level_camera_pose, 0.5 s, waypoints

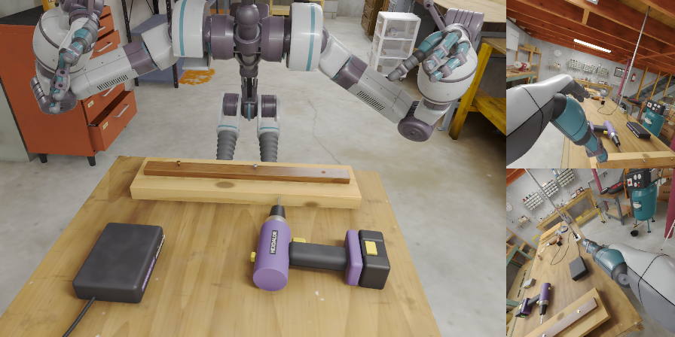R -303 284 759, 74 55 -39, -58 23 -78, 39, tips 85 120 96, 37 172 126, 6 186 129. L 344 243 745, -77 54 -36, -12 42 90, 119, tips 21 13 152, 30 -130 154, 6 -130 154. Camera 525, 1 56 83, 100 -3 0
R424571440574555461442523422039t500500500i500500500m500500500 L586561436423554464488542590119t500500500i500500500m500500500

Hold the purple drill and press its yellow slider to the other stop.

R424571440574555461442523422000t460450511i489395530m501371475
